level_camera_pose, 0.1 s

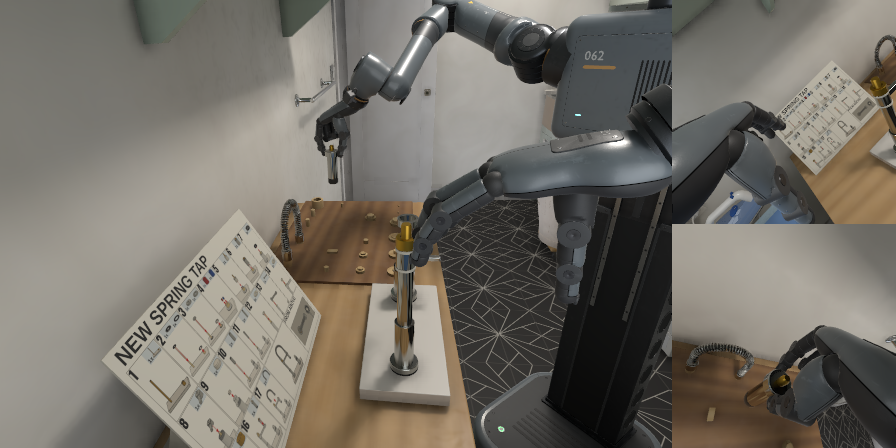R -24 271 1029, -3 100 3, -81 -4 58, 16, tips 18 24 123, 25 68 125, 6 45 63, -14 43 56. L 127 184 299, -24 97 10, 89 26 -38, 96, tips 17 13 122, 29 -106 123, 6 -107 125, -18 -107 121. Base. Camera 570, -3 42 91, 100 6 0
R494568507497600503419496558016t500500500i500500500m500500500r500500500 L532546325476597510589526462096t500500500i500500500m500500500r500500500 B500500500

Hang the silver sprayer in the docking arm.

R497562495497600502415496552001t506532489i498470488m500500501
